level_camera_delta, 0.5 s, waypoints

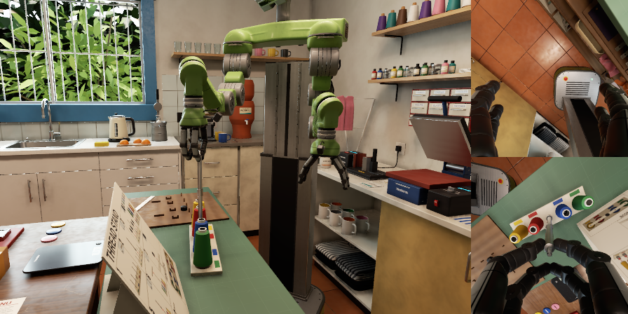R -127 178 964, 0 100 0, -27 0 -96, 8, tips 19 -11 147, 18 12 147, -18 5 145, -18 -5 146. L 302 277 1039, 0 100 0, -88 0 48, 126, tips 18 74 147, 18 -74 147, -18 -74 147, -18 74 147. Base. Camera 484, 0 18 98, 100 -1 0

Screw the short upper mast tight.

R503500506500543500492t500523488i500468482m500473483r500528482 L500500500 B500500500
